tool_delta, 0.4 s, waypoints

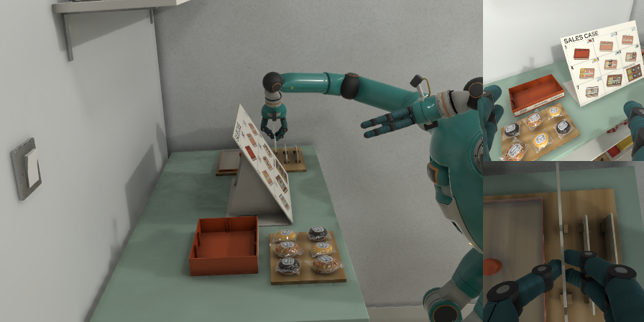R 87 568 2102, 1 91 41, 100 1 -3, 0, tips 0 -8 145, 12 7 146, -12 7 146. L 301 357 1350, -84 35 41, 48 14 86, 126, tips 0 75 145, 12 -74 147, -12 -74 147. Base. Camera 671, -2 30 95, 100 6 0

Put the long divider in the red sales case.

R470538442494501512500t500512494i500490495m500490496 L500500500
